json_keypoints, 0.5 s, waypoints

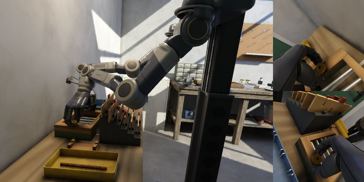R 538 -24 79, 0 0 -100, -62 79 0, 33, tips 15 23 125, 24 71 125, 6 71 125, -10 40 66, -22 39 60. L 533 176 78, 0 0 -100, -12 -99 0, 33, tips 15 -23 124, 24 -71 125, 6 -71 125, -10 -40 66, -21 -39 60. Base. Camera 209 765 369, 9 -97 -21, -99 -10 7
{"right": {"points": [537.6, -23.6, 198.8, 554.2, -45.1, 79.0, 521.3, -3.2, 78.7], "thumb": [15.2, 22.7, 124.8], "index": [24.1, 70.6, 125.2], "middle": [6.4, 71.3, 125.3], "ring": [-9.9, 39.9, 65.8], "little": [-21.5, 38.9, 59.6]}, "left": {"points": [533.1, 176.0, 198.3, 529.4, 149.6, 78.4, 536.0, 202.4, 78.3], "thumb": [15.1, -22.8, 124.2], "index": [23.7, -70.6, 125.0], "middle": [5.9, -71.4, 124.8], "ring": [-10.1, -40.3, 66.0], "little": [-21.3, -38.9, 59.6]}, "base": [0.0, 0.0, 0.000]}

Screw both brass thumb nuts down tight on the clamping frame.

{"right": {"points": [538.6, -24.5, 198.3, 546.6, -35.4, 78.2, 529.1, -12.5, 78.4], "thumb": [15.3, 30.9, 124.8], "index": [24.2, 63.3, 125.3], "middle": [6.4, 63.9, 125.4], "ring": [-9.9, 40.0, 65.9], "little": [-21.1, 39.4, 59.3]}, "left": {"points": [534.3, 176.2, 198.4, 531.3, 153.7, 78.4, 537.2, 198.5, 78.3], "thumb": [15.2, -28.2, 123.7], "index": [23.7, -67.4, 125.0], "middle": [5.9, -67.9, 124.8], "ring": [-10.1, -40.4, 65.8], "little": [-21.4, -39.3, 59.1]}, "base": [0.0, 0.1, 0.000]}
